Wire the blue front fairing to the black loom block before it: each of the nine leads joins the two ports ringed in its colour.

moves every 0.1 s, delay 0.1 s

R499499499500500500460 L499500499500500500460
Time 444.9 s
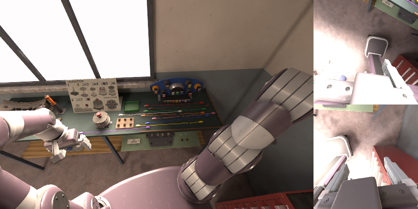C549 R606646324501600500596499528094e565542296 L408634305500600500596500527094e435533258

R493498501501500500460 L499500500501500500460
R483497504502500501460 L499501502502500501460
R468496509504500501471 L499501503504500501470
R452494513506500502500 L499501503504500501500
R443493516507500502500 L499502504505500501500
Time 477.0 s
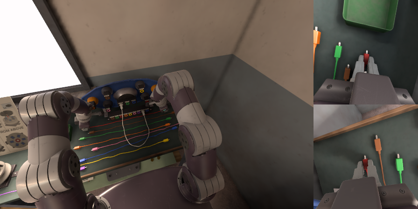C549 R514666390527591533526526407012e513563328 L385669354463593506472483595012e422564305

hold
hold
hold
R501491496 L502489496
R502482489499499500500 L505478490500501500500
R505477474497497500500 L512475471498504500500
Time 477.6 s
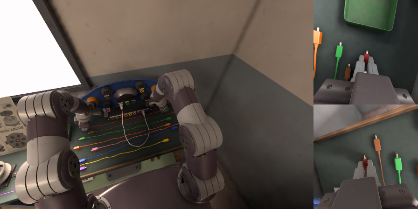C549 R514663388526591533527526407012e514560325 L386665352463593506473483595012e423560302

R510481459495495499500 L517479451496506499500
R514484449494494498500 L519485440495507499500
R515487445493493497500 L520489437494507498500
R515489444492493497500 L520491437493508498500
R516490443492493496500 L520491437493508499500
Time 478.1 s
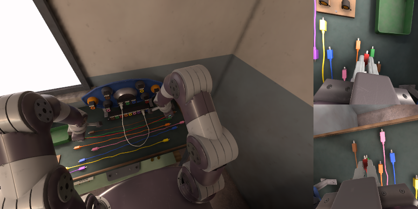C549 R520656364526593527538516409012e519547309 L395657324465594504486490599012e429546284

R517490442492493496500 L520490436493508499500
R516491444492492496500 L520491441493509499500
R512491450492490496500 L522494466494515500500
R506492460493487497500 L524497497496521500500
R494493485495482498500 L524500524498525499500
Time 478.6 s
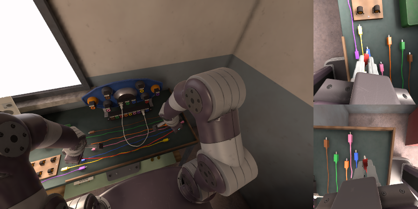C548 R526651338528594521554503416012e524539293 L405653304465594504510500600012e436539268

R482495509497478498500 L523502540499527499500
R475497523499476499500 L523503548500529499500
R472497527500475500500 L523503549500529499500
R472496528500475501500 L523502548500528499500
R472496528500475501500 L524502547500528500500
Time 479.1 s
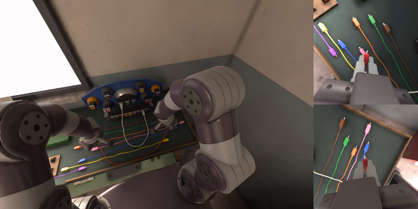C549 R514649347519594528584499446012e521539295 L417654326471594518556501583012e438541278

R472496528501475501500 L525502547501529500500
R472496528501475501500 L525502547501529499500
R472495527501475501500 L525501547501528499500
R471496527500475501500 L524501546501528499500
R471496527500475501500 L522502539500525499500
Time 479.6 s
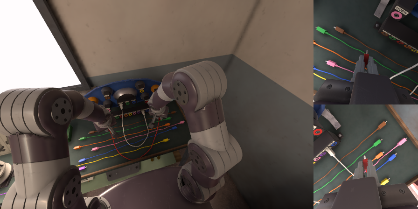C549 R499647362505594534599499488012e517541303 L430656349484594529589501546012e441545290

R472496527501476501500 L518503531500520499500
R475496526501478501500 L515508521501512500500
R478498524501481501500 L514512513501507500500
R483499521500486501500 L517512508
R488501517500491500500 L518510506
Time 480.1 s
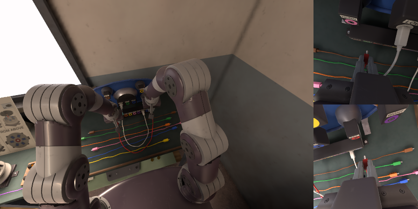C549 R487646375492594533597500524012e514545312 L439661360490594532596501527012e443551298

R494501512 L514508504
R497500507501499500500 L508507501
L503505499
hold
R500500499 L500499499
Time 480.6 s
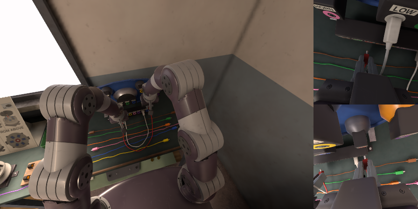C549 R485647379491594533596500527012e512547314 L443664361491594532596500527012e445553300

hold
hold
hold
R499498504501499500500 L499499505501500500500
R497498509 L497498510501499499500
R496499511 L496499512501499499500
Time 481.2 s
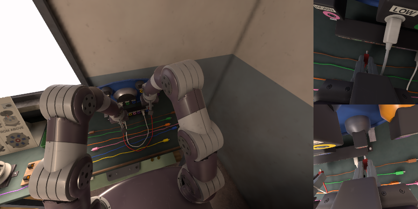C549 R485647381491594534596500528012e512548316 L443664363491594533596500527012e445554301

R496499511501500501500 L497499511
R497499510 L497498511
R497498511 L497499510
R496498513 L496498513
R495497516 L495498517
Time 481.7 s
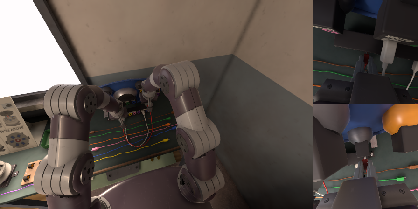C548 R483647386491594533596500528012e511551320 L441664368491594532596500528012e444556305

R495497516 L495499517
L497499513
R497498511 L498499508
R499498506 L499499504
R500499502 L500499501
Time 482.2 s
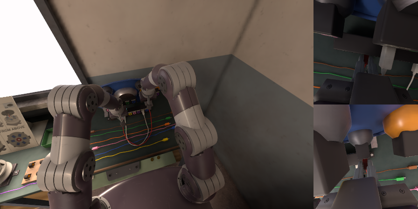C548 R482647388491595531596500528012e510551322 L440664370491594532596500527012e443557307

R501499499 L501500498
L501500497
R500498500501500500500
R500498500
hold
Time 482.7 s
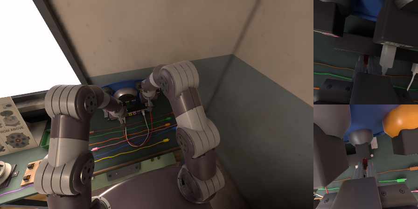C549 R483647386490594533596500528012e511550318 L441664368491594534596499528012e444556304

R500498501
R498498508
R496497514
R496497516
R496498514
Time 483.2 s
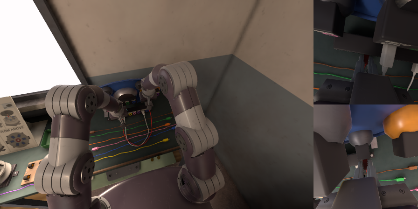C548 R483647388491594532596500528012e511551321 L441664369491593534596499528012e444556305

R498498507
R499498503
R501498499
R502498496
R502498495
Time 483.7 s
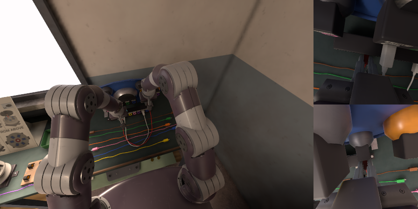C549 R483647387490594534596500528012e511550319 L441664368491594534596499528012e444556303

L501499497
hold
hold
R501498498500500500500
hold
hold
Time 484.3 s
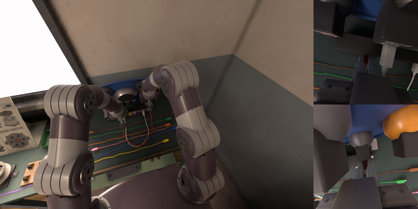C549 R483647386490593534596500528012e512550318 L441664368491594534596499528012e445555303

hold
R501499499
hold
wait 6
R501499499500500500510 L501499497499500500510
R501499499500500500507 L501499497499500500507
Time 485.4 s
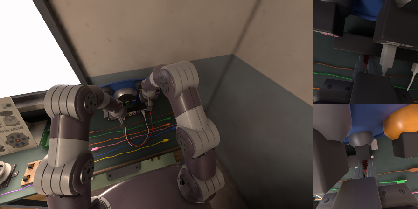C549 R483647387490593534596500528012e512550318 L441664368491594534596499528013e445555303

hold
hold
R499498499 L500499499
R501492495 L501492496
R503485491500501500500 L502484492
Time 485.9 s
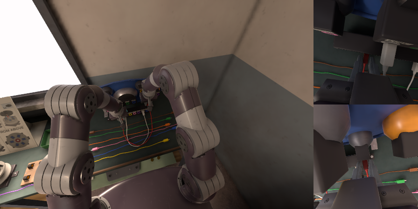C549 R483647387490594534596500528019e512549318 L441664367491594533596499528019e444555302

R507483489500503500500 L497481487
R510484489500507500500 L489482483
R517491490500513499500 L482486480500494500500
R523497491500518499506 L478489477500487500506
R528503490499521500500 L479494477500480501500
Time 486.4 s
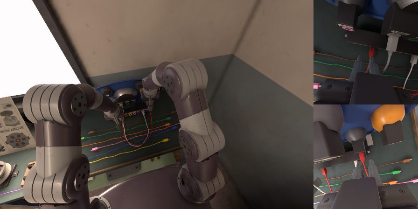C549 R489641382495593535599500515019e515545312 L436655360490594533594499533020e442547294

R530506489499523500500 L482499477500476501500
R532508489500524500500 L485502477500474500500
R532509489500525499500 L485502477500474500500
R531509488500525499500 L485502477500474501500
R531509488499524500500 L485502477500474501500
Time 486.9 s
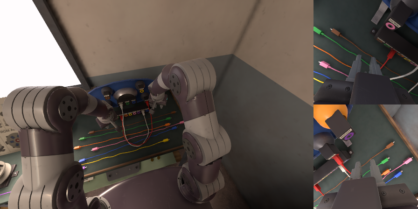C549 R504645376509594534596500473025e518544310 L427655349477594526572499569025e441546290

R531509488499524500500 L486502476500474500500
R531510488500525499500 L486502476500474500500
R531510487500525499500 L486502476499474500500
R530509487500524500500 L486502476499474500500
R531509487500525500500 L487502476500474500500
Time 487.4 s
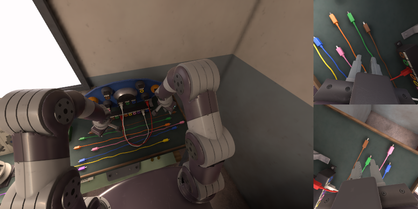C549 R520650370522594526575500434025e521545312 L419657337468594512533499594025e440546289

R531510488500525500500 L487502476500474500500
R530509488500524500500 L487502476500474500500
R528509488500523499500 L487502476500475500500
R523507489500519499500 L490501480500480500500
R517505492500514500500 L493501485499485500500
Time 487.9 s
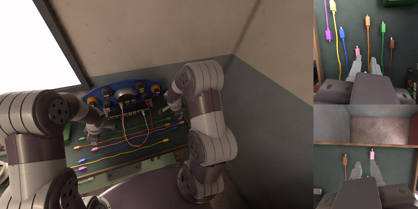C549 R536656364531594514541500409025e525547315 L412658325467594497488499599025e436546287

R510502495500508500500 L496500492499492501500
L499500497500497501500
L500499499
hold
hold
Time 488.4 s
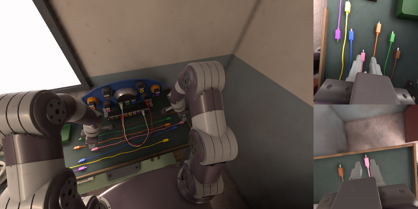C549 R539657363532594511532500405025e526548315 L410658322466594493477499597025e436546288

hold
hold
R499499499
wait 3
R500505499 L501505498500497500500
R500511498 L502511496500494500500
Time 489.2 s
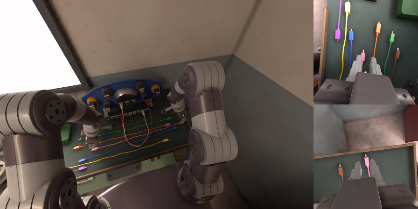C549 R539657363532594511532500405025e526548316 L411659322467594492476499597025e436547288

R500517498 L502517496499493500500
R500519498500500500500 L502519496499494499500
R500517498 L501518497
R500513499 L500513498501499500500
R500508498 L500508498
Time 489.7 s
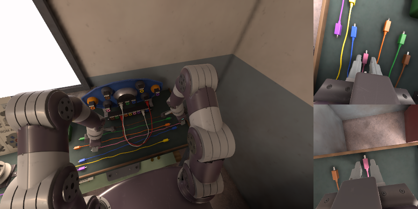C549 R539666362532594511532500405025e525553321 L411668321468594488468501595025e435552294

R500504499500500500475 L501504499501500500475
L500502500500500500500
hold
R500501500
hold
hold
